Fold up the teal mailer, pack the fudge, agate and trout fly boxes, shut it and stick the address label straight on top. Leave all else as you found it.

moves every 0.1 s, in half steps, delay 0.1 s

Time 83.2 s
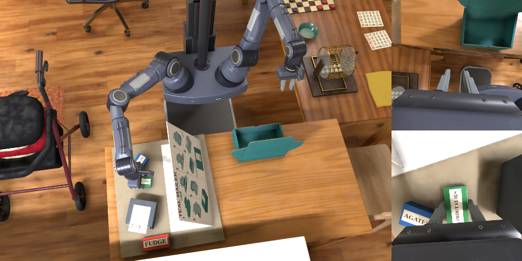C566 R448929377519598499492500400051e423874454 L615877471503597475401500487030e593820561

R501492502
R501460504e503490500
R503428513500504500500
R511424553503512497500
R523440598509520495500
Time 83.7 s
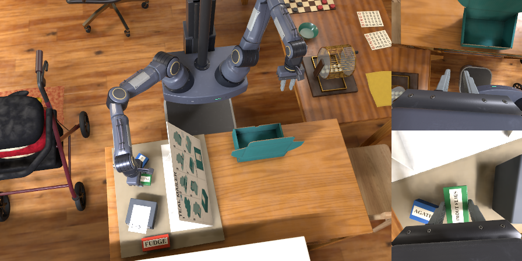C566 R449918381520598499488501401051e421868458 L615877471503597475401500487030e593820561

R530464624510524494500e444446592
R536478632510524494500e451450597
R543486634510524494500e467446597
R552488632512524495500e482442594
R561488624512524495500e497442584
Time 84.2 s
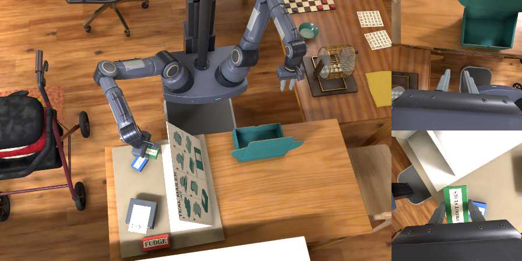C566 R459912414524597502467510406051e411852484 L615877471503597475401500487030e593820561

R571486618510526497500e509440576
R583484608509526498500e525440563
R597484602510528499500e537438550
R608482581510528499500
R618480562507526499500
